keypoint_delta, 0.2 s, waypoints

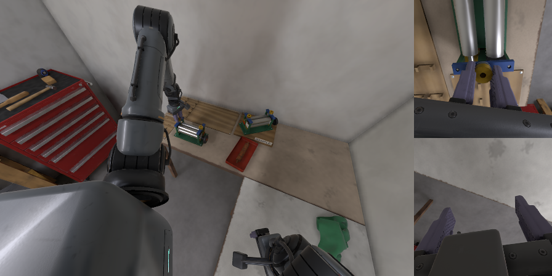R 154 511 -28, 0 100 0, 15 0 -99, 94. L -183 628 644, 0 100 0, -63 0 -77, 25. Base. Head 82 52. Camera 754, 0 79 61, 100 0 0

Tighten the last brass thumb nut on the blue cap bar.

R500500500 L500501500477500504523500496 B500500500 E499500
